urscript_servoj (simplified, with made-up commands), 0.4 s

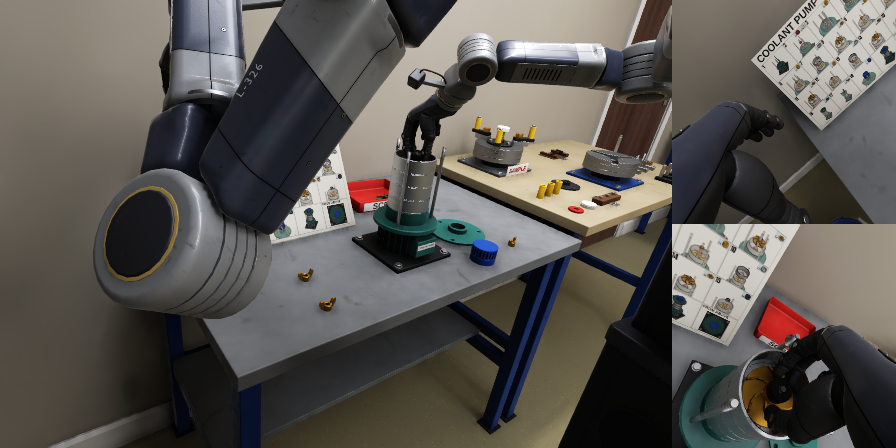R joints 41 66 -97 100 30 -72 69, 521 -128 236, 0 -1 -100, 100 -4 0, 29, tips 15 25 124, 23 69 126, 6 69 125, -10 41 60, -21 39 55. L joints 92 41 -67 127 47 -95 8, 382 329 336, 0 0 -100, -100 0 0, 96, tips 15 12 123, 21 -106 124, 4 -106 125, -13 -107 122, -28 -104 102. Torso joints 708. Base. Camera -221 424 491, 81 -40 -43, -41 -91 8
right: servoj([0.7233, 1.1469, -1.6926, 1.7415, 0.5314, -1.2629, 1.1960])
right: rq_move(179)
right: set_thumb([0.015, 0.025, 0.124])
right: set_index([0.023, 0.069, 0.126])
right: set_middle([0.006, 0.069, 0.125])
right: set_ring([-0.010, 0.041, 0.060])
right: set_little([-0.021, 0.039, 0.055])
left: servoj([1.6044, 0.7094, -1.1692, 2.2194, 0.8218, -1.6494, 0.1319])
left: rq_move(0)
left: set_thumb([0.015, 0.012, 0.123])
left: set_index([0.021, -0.106, 0.124])
left: set_middle([0.004, -0.106, 0.125])
left: set_ring([-0.013, -0.107, 0.122])
left: set_little([-0.028, -0.104, 0.102])
set_torso([0.708])
set_base([0.000, 0.000, 0.0000])

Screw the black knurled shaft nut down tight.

right: servoj([0.8497, 1.3513, -1.8217, 1.6416, 1.1544, -0.7125, 0.2838])
right: set_middle([0.006, 0.068, 0.125])
right: set_ring([-0.010, 0.041, 0.065])
right: set_little([-0.021, 0.039, 0.060])
left: servoj([1.6022, 0.7115, -1.1675, 2.2190, 0.8226, -1.6505, 0.1333])
set_base([0.000, 0.000, -0.0003])
